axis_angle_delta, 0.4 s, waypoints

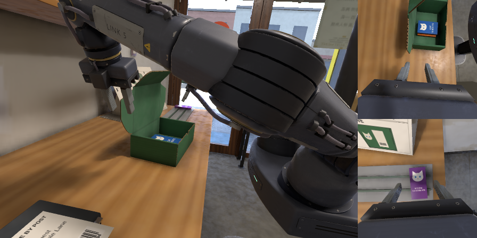R 526 -619 902, 36 0 -93, 1 -100 0, 86. L 569 208 1011, -5 -44 -90, -99 11 0, 40. Base. Camera 355 634 1125, 15 -95 -28, -98 -18 9

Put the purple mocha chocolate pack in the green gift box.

right position: 0.2 -0.1 -4.9; gripper: 8.2
base: 0.0 0.0 0.0
